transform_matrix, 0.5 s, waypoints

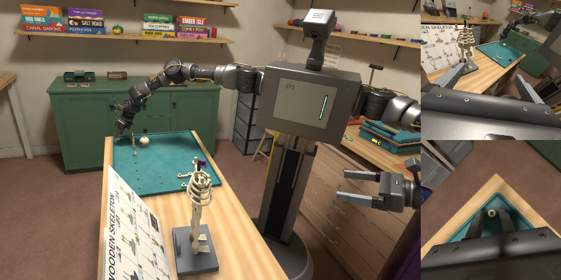R 211 -933 55, 10 -46 -88, -98 -22 0, 35. L 527 182 348, -13 -95 -28, -99 13 0, 110. Base. Camera 1179 77 726, -81 -36 -45, -44 89 8
right matrix: 0.195 -0.975 0.104 0.211 -0.860 -0.221 -0.459 -0.933 0.471 0.000 -0.882 0.055; gripper: 0.035
left matrix: -0.032 -0.991 -0.127 0.527 -0.274 0.131 -0.953 0.182 0.961 0.004 -0.275 0.348; gripper: 0.110
base: 0.000 0.000 0.000

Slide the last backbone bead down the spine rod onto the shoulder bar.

right matrix: 0.233 -0.964 0.131 0.209 -0.851 -0.267 -0.452 -0.933 0.471 -0.006 -0.882 0.023
left matrix: -0.032 -0.991 -0.127 0.526 -0.274 0.131 -0.953 0.183 0.961 0.004 -0.275 0.347
